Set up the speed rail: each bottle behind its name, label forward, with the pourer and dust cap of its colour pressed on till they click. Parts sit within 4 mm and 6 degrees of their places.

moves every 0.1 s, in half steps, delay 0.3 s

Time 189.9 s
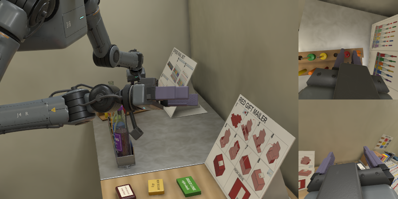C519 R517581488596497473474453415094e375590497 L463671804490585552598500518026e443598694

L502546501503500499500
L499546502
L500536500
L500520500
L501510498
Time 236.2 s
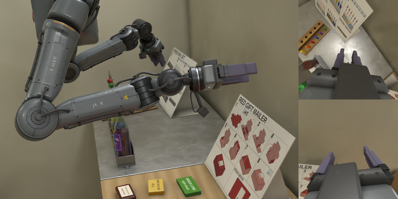C519 R560581527600497504502453412094e422590492 L499622730530585543582500443026e403604674

L481530540500476500500
L475538550500470500500
L472540558500466500500
L472542558500464500500
L472542556500464500500
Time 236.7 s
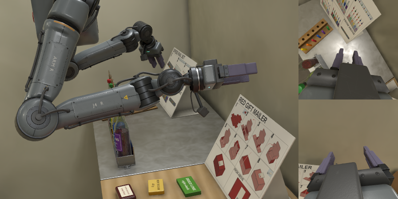C519 R560581527600497504502453412094e422590492 L497626736525585546588500452031e401602679

L472542556500464500500
L472544556500466500500
L472542556500466500500
L471542555502464501500
L472542556502464501500
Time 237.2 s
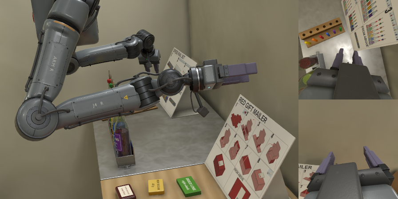C519 R560581527600497504502453412094e422590492 L489638751508585552599500484031e401599690

L473542554500466500500
L474542552500466500500
L471542553500464500500
L471542553500464500500
L473544554500466500500
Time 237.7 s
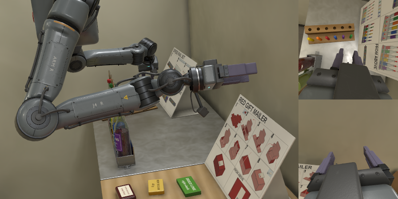C519 R560581527600497504502453412094e422590492 L481650767491585552598500518031e409599695

L474546552500466500500
L475554548500468500500
L477560543500472500500
L484566530502480501500
L490564520502488501500
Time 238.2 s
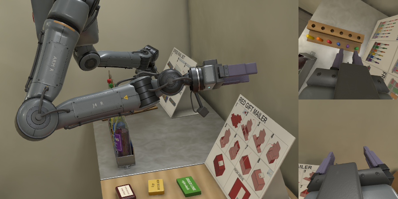C519 R560581527600497504502453412094e422590492 L473662782474585546587500550031e423599699

L496550509500494500500
L499530504
L499512502501500498500
L500504500
L501502498500500500500
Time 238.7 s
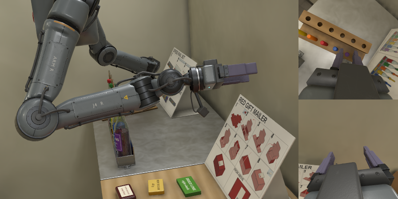C519 R560581527600497504502453412094e422590492 L469679789466585540577501564031e440596702

hold
L500498500
hold
hold
hold
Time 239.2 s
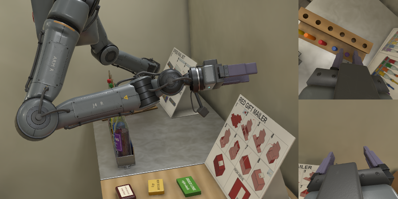C519 R560581527600497504502453412094e422590492 L469681790466585541576500564031e441596702

L500516500
L500532500
L501538498
L502536501
L500528500
